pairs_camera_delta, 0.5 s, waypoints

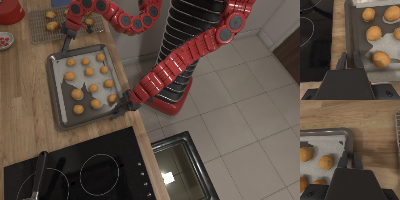R -439 -247 871, -52 69 50, -36 -71 60, 15. L -156 61 752, -69 50 52, -36 -86 36, 19. Camera 1382, 9 -43 -90

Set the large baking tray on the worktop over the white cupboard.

R: position x=-8 y=-1 z=+18 rotation rx=+0.3 ry=-0.2 rz=+0.8 grip=-15 | L: position x=-13 y=+0 z=+19 rotation rx=-0.7 ry=+0.2 rz=+0.8 grip=-19
